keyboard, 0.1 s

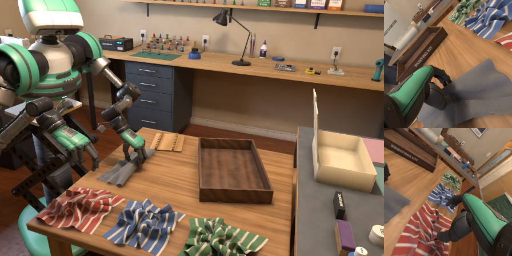R -332 524 825, 8 100 -3, 95 -9 -31, 73, tips 15 3 124, 24 91 126, 6 91 125, -10 40 66, -22 39 59. L -213 652 1058, -1 100 0, -94 -1 34, 24, tips 16 -28 123, 23 -67 124, 6 -67 124, -10 -42 59, -22 -40 54. Base. Camera 1425, 2 42 91, 100 -4 0

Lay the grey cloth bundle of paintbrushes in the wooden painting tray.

R> x1 L> r3 x11 thumb 0 -2 -1 index 1 2 0 middle 0 3 0 ring 0 -1 -2 little 0 0 -1
